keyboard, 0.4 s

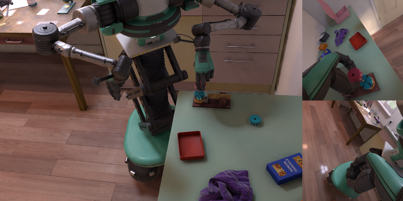R -231 853 989, 1 100 -1, -51 2 86, 18, tips 15 31 123, 23 64 125, 6 64 125, -11 43 56, -22 42 51. L 113 877 1052, 1 100 -1, 4 1 100, 36, tips 15 -22 124, 23 -72 125, 6 -73 125, -10 -40 60, -21 -40 54. Base. Camera 993, -7 67 74, 99 10 0

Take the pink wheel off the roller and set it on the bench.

R> x15 L> d20 f3 s74 x15 ring 0 -1 -2 little 0 0 -1
